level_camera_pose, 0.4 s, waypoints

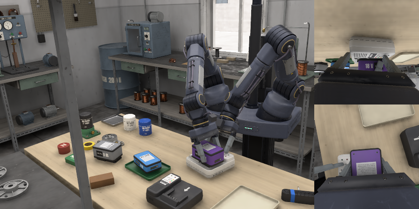R 179 601 1084, 25 90 -36, -82 -1 -58, 75. L 212 612 1175, -45 74 -49, 66 -10 -75, 101. Base. Camera 676, -2 33 94, 100 6 0
R545650521525590464418499442075 L553653544455574451566490425101 B500500500

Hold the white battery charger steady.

R541651525524590465417500444065 L555656542459576449571491430098
